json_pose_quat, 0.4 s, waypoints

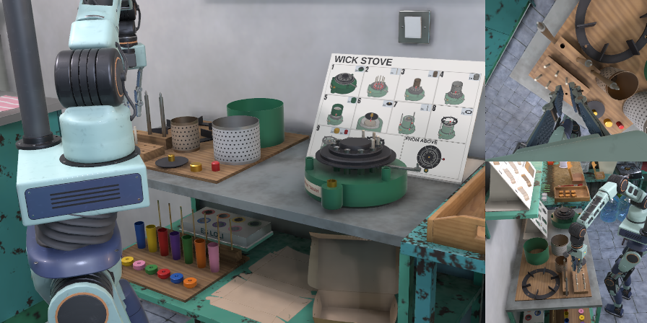R 172 604 995, -1 0 -100, 100 1 -1, 17. Base. Camera -43 -1182 1408, 27 91 -31, 95 -30 -5
{"arm": {"position": [0.172, 0.604, 0.995], "rotation": [0.002, -0.704, -0.710, 0.003], "gripper": 0.017}, "base": [0.000, 0.000, 0.000]}

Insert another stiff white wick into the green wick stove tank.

{"arm": {"position": [0.172, 0.604, 0.955], "rotation": [0.001, -0.704, -0.710, -0.001]}}
